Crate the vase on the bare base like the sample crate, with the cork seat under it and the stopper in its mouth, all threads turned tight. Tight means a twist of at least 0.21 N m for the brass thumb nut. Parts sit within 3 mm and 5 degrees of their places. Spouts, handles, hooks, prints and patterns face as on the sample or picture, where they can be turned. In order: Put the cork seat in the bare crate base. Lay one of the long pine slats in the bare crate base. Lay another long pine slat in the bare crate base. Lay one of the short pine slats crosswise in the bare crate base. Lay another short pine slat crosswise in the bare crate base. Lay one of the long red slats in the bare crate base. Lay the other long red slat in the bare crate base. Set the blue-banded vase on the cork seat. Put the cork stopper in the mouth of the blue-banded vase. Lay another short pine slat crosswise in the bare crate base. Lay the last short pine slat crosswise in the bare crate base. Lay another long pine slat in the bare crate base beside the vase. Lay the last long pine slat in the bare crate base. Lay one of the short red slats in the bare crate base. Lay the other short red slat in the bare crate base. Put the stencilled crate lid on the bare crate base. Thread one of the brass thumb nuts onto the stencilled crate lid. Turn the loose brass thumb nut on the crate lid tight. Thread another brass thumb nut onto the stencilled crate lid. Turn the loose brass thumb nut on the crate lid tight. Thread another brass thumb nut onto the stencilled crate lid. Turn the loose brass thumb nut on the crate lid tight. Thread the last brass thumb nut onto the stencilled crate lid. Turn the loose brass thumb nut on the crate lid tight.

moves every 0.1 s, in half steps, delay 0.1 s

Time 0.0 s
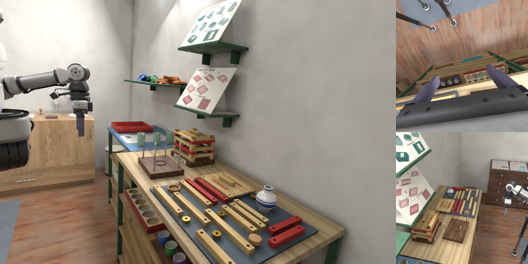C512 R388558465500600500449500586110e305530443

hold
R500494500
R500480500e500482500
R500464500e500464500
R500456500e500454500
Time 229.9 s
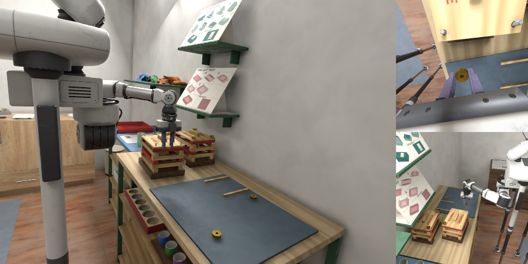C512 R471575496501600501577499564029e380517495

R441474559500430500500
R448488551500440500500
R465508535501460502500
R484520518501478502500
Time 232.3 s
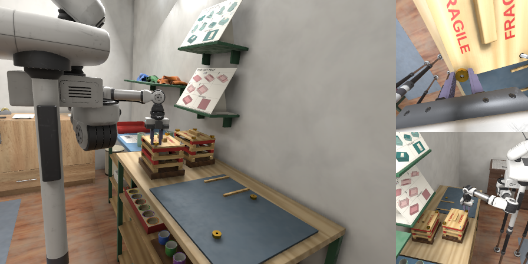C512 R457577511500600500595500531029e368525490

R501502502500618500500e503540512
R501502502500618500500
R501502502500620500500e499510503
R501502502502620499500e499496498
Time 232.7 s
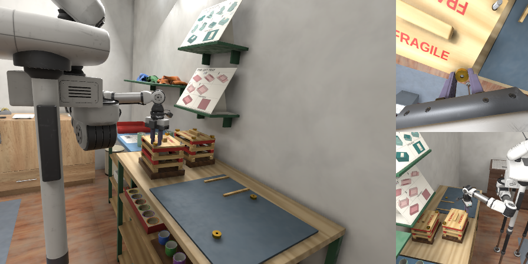C512 R457578511500600500587500450029e369533492

R501502502502620499500
R501502502500620500500e501506502
R501502502500620500500e499492498
R501502502500618500500
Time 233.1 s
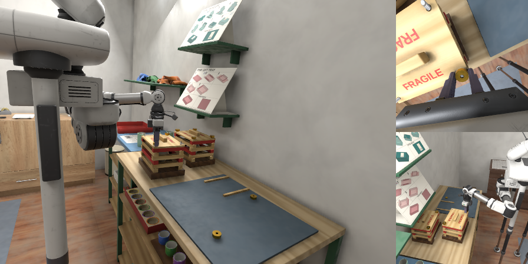C512 R457578511500600500509500400029e369532492

R501502502500618500500e501506502
R501502502502618499500e502498499
R503502501502620499500
R503502501500620500500e499510503
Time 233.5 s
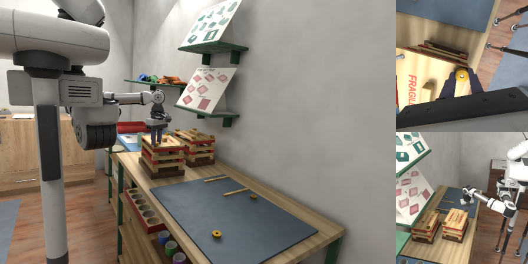C512 R457578511500600500431500427029e369533492

R503500501500620500500e497494499
R503500501502618499500
R503500501502618499500e501508502
R503500501500620500500e499490498
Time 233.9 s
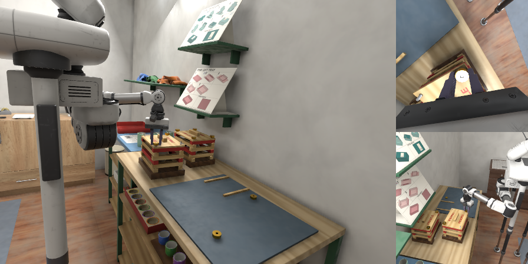C512 R457578511500600500400500493029e369533492

R503500501500620500500
R503500501502616499500
R503500501502600499500
R503500501500578500500
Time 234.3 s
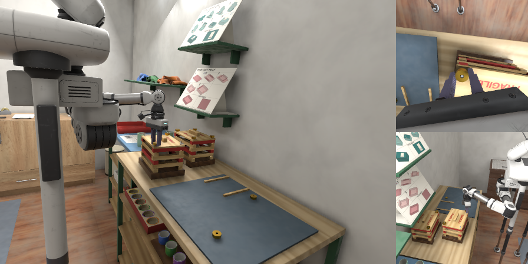C512 R456578511500600500428500569029e369535492

R503500501500546500500
hold
hold
hold
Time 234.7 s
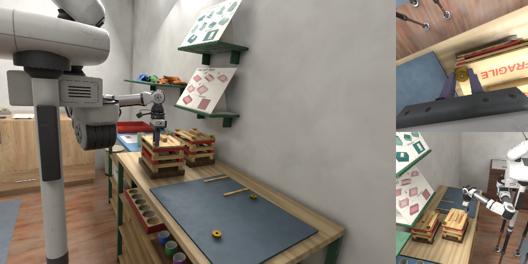C512 R456578511500600500458500591029e369537493

R502500499502500499510
R502500499502500499508
hold
hold
hold
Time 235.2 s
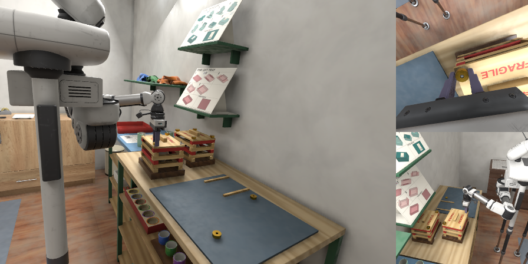C512 R457578511500600500458500591037e369538493

hold
R500500500500484500500
R500500500498458501500e498480496
R500500500498428501500
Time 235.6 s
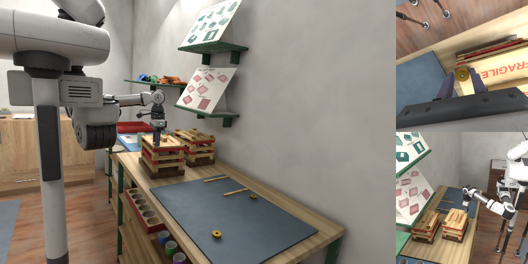C512 R457578511500600501451500587037e369536493

R499500503500404500500
R500500500500390500500
R500500500500384500500
R500500500500384500500
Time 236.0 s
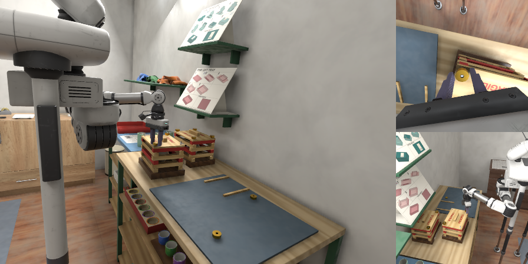C512 R457578511500600500411500545037e369531492

R500500500500384500500
R500500500500384500500
R500500500500384500500
R500500500500384500500
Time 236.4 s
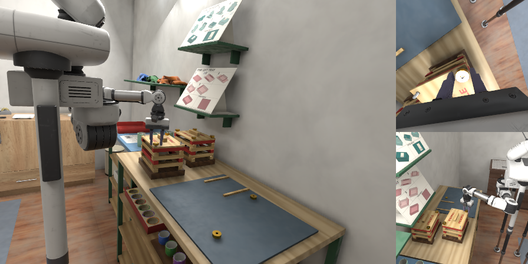C512 R457578511500600500406500465037e369524490

R500500500500384500500
R500500500500384500500
R500500500500384500500e499484494
R500500500500384500500e498492496
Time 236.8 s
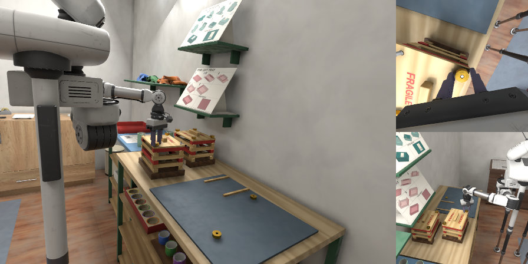C512 R457578511500600500473500404037e369516487

R500500500500384500500e498504501
R500500500500384500500e497500499
R500500500500384500500e497512503
R500500500501382502500e498502501
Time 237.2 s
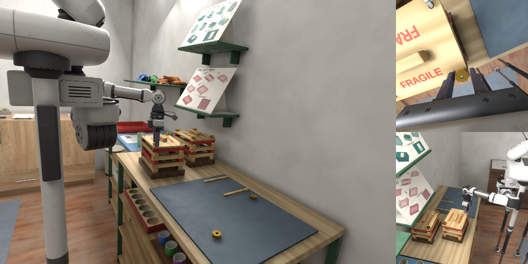C512 R457578511500600500544500410037e369516487

R500500500501382502500e500500500
R500500500500384500500e500500500
R500500500500384500500e498494496
R500500500500384500500e498504501
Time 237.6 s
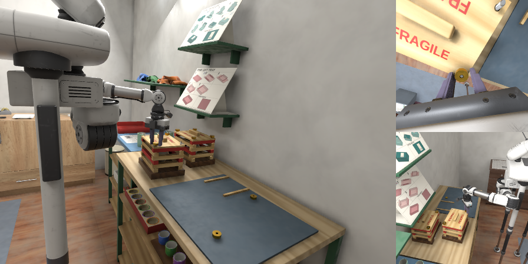C512 R457578511500600500598500482037e369516487

R500500500500384500500e499496498
R500500500500384500500e498504501
R498500501501384502500e500498500
R500500500500394500500
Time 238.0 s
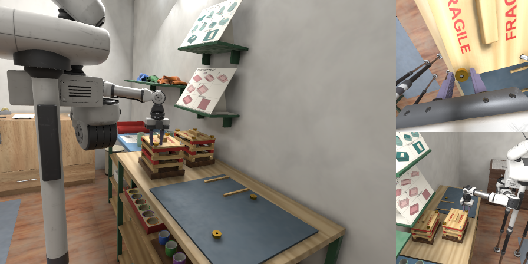C512 R457578511500600500585500552037e369516487

R500500500500412500500
R500500500500440500481
R500500500500470500500
R500500500
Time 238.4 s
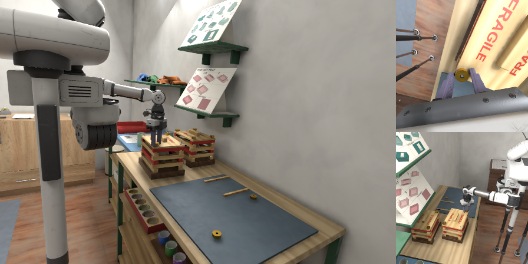C512 R457578511500600500536499593037e369512486

hold
hold
hold
hold
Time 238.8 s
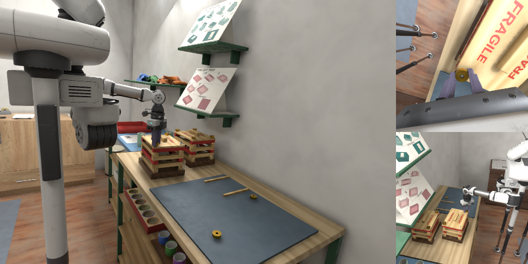C512 R457578511500600500534499594029e369512486

hold
R500500500500516500500
R500500500500542500500
R500500500500574500500
R500500500500598500500e496542515
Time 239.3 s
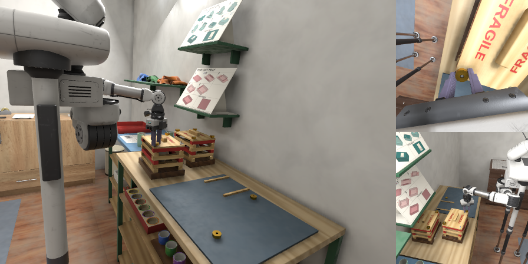C512 R457578511500600500559499581029e369515487

R500500500500612500500
R500500500500618500500
R500500500500620500500
R500500500500618500500
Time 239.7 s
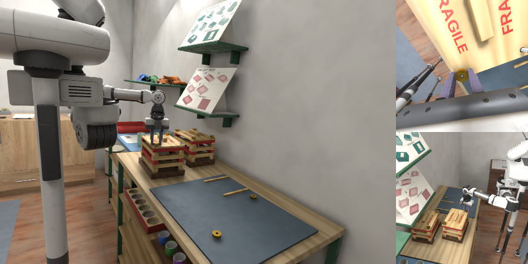C512 R457578511500600500599500511029e368524489

R500500500500618500500e503538512
R500500500500618500500
R502500499500618500500
R502500499500618500500
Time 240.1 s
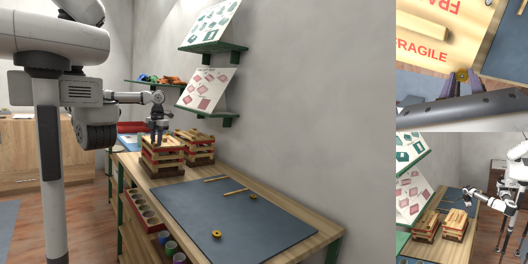C512 R457578511500600500581500442029e368530491

R502500499500620500500e500516504
R502500499500620500500e500498500
R502500499500620500500
R502500499500618500500e501504502
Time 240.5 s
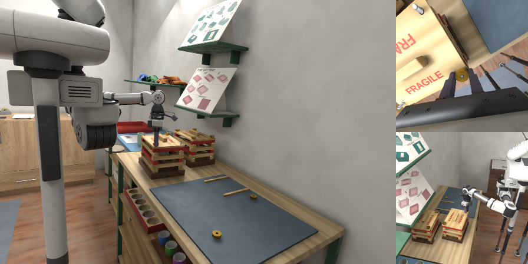C512 R457578511500600500510500400029e369533492

R502500499500618500500e497496499
R502500499500618500500
R502500499500620500500e501506502
R502500499500620500500e499492498
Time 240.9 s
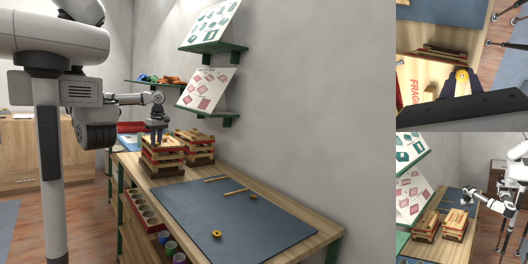C512 R457578511500600500424500435029e369534492

R502500499500618500500
R502500499500618500500e499512503
R502500499500620500500e499492498
R502500499500620500500e499492498
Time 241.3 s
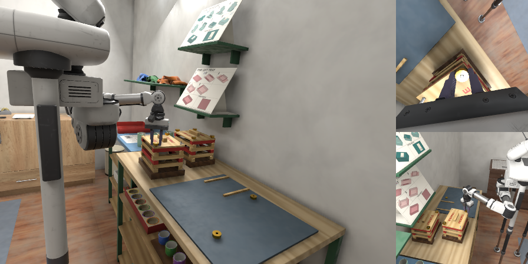C512 R457578511500600501401500514029e369534492

R502500499500618500500
R502500499500618500500
R502500499500608500500
R502500499500590500500
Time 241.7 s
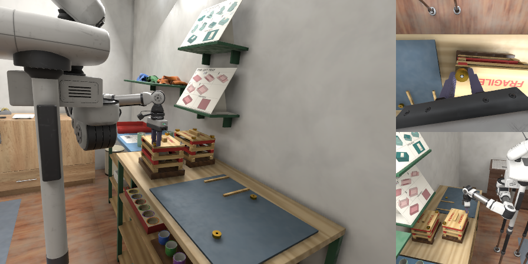C512 R457578511500600500443500582029e369538493

R500500500500562500500
R500500500500530500500
hold
hold
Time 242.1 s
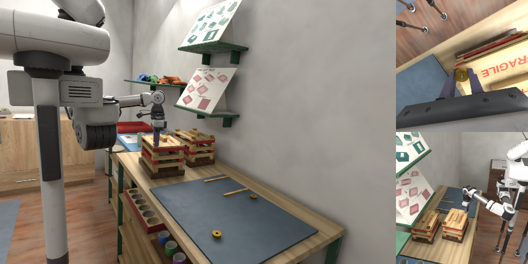C512 R457578511500600500468500595029e369540493

R502500499500500500510
R502500499500500500508
hold
hold
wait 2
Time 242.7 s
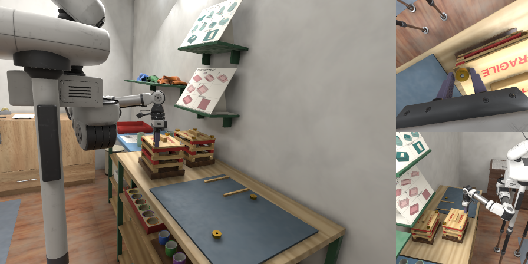C512 R457578511500600500468500595037e370540494

R498500501500496500500
R498500501500472500500
R500500500500444500500
R500500500500414500500
R500500500500396500500
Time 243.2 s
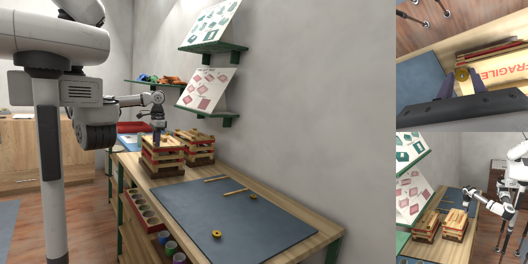C512 R457578511500600501444500583037e369537493

R500500500500386500500
R500498500500384500500e496462491
R500500500499384498500
R499500498499384498500
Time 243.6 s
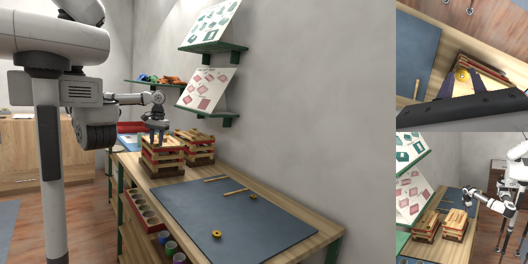C512 R457578511500600501403500526037e369532492

R500500500500384500500
R500500500498384501500
R500500500498384501500
R500500500500384500500
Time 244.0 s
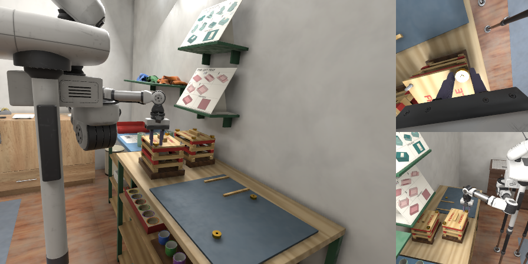C512 R457578511500600500416500446037e368525490

R500500500500384500500
R500500500500384500500
R500500500500382500500e499484494
R500500500500382500500e498492496
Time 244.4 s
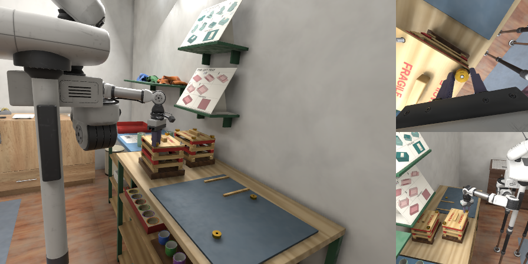C512 R457578511500600500483500401037e369517488

R500500500500384500500e497500499
R500500500500384500500e499498498
R500500500500384500500e499498498
R500500500501384502500e498504501
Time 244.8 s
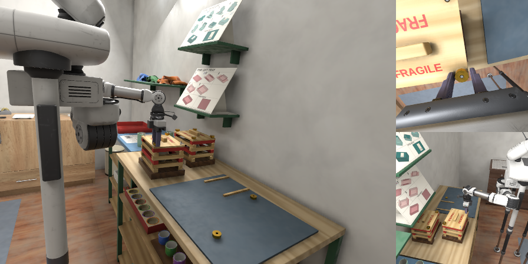C512 R457578511500600500562500421037e369516487

R500500500501384502500
R500500500500384500500e498504501
R500498500500384500500e497500499
R500500500500384500500e498504501
